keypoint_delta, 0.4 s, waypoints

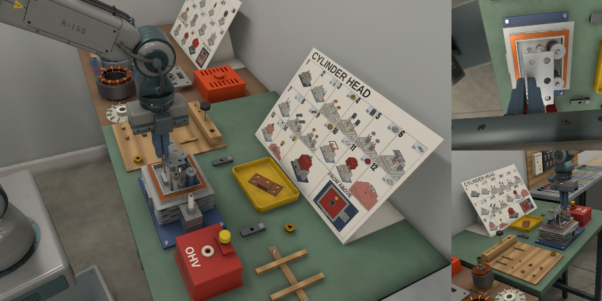R -111 487 549, 1 100 0, 91 0 41, 3. Base. Camera 1454, 3 66 75, 100 -5 0

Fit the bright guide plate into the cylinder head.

R500504500504499502495499498 B500500500
